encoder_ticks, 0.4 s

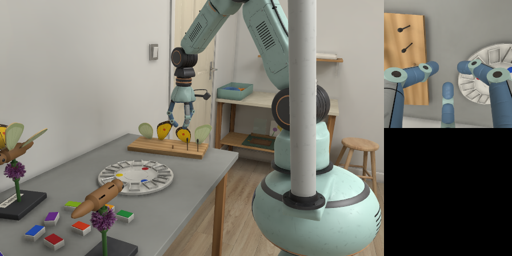R joints 15 18 110 3 44 -99, 423 -118 964, 0 0 -100, 16 99 0, 31, tips 0 -24 146, 21 12 146, -21 12 147. Torso joints 274. Base. Camera -196 882 1299, 48 -83 -29, -86 -51 4
2223,2258,3301,2086,2548,925,31,0,-24,146,21,12,146,-21,12,147,274,0,0,2048

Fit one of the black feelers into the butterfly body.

2317,2371,3194,2101,2541,964,31,0,-24,146,21,12,146,-21,12,146,274,0,0,2048
